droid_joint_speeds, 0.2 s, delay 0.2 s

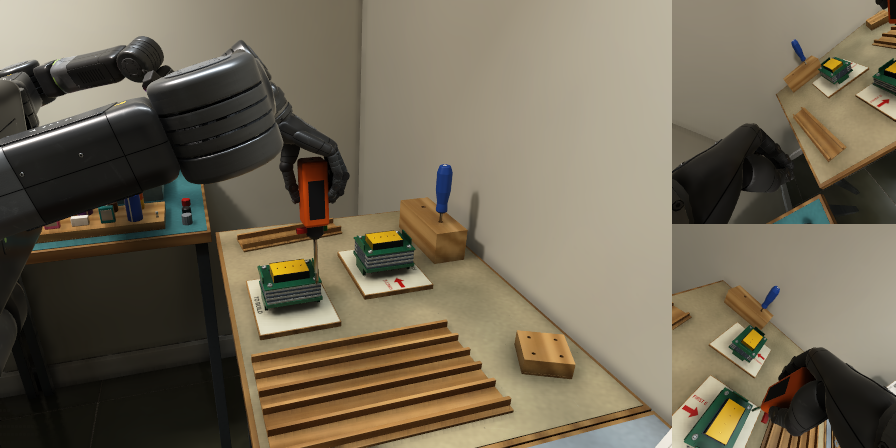R joints 111 12 -94 96 69 -87 84, 504 29 220, 0 -6 -100, 100 -1 0, 36, tips 15 21 124, 20 71 126, 3 72 125, -13 72 121, -28 68 109. L joints 101 99 -81 133 78 -71 37, 359 380 202, 0 -1 -100, -100 0 -1, 0, tips 14 -41 125, 21 -51 126, 4 -52 125, -13 -51 122, -27 -53 109. Torso joints 257. Base. Camera 309 -730 529, 27 87 -42, 96 -30 0

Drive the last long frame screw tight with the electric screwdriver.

[0.07, 0.00, 0.02, -0.03, 0.07, -0.01, -0.04, 0.78, 0.000, 0.000, 0.000, 0.000, 0.000, 0.000, 0.000, 0.000, 0.000, 0.000, 0.000, 0.000, 0.000, 0.000, 0.000, -0.01, 0.00, -0.01, 0.00, -0.01, 0.01, 0.00, 1.00, 0.000, 0.000, 0.000, 0.000, 0.000, 0.000, 0.000, 0.000, 0.000, 0.000, 0.000, 0.000, 0.000, 0.000, 0.000, 0.003, 0.000, 0.000, 0.00]
